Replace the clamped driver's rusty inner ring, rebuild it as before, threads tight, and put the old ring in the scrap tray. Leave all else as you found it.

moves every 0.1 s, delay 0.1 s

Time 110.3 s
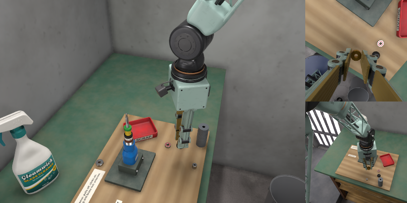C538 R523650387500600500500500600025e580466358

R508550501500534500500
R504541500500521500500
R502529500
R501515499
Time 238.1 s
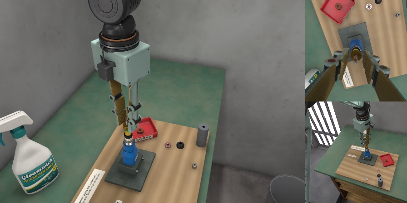C538 R480620382500600500584500446036e572469348

R500500500500459500500
R500500499500458500500
R500500499500458500500
R500500501500459500500
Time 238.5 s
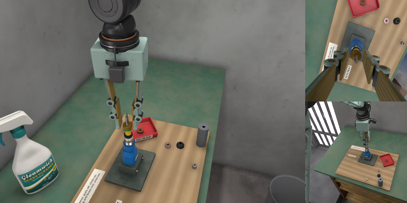C538 R480620382500600500600500504036e572469348

R500500500500459500500
R500500500500458500500
R500500500500458500500
R500500500500459500500
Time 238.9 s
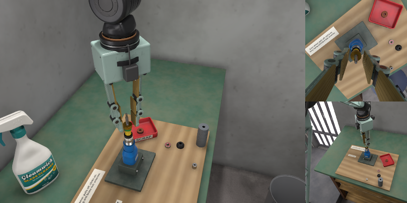C538 R480620382500600500579500561036e572469349

R500500500500459500500
R500500500500458500500
R500500500500458500500
R500500500500459500500
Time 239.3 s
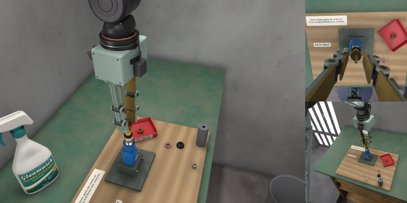C538 R480620382500600500530500595036e572469349

R500500500500459500500
R500500500500468500500
R500500500500484500500
hold
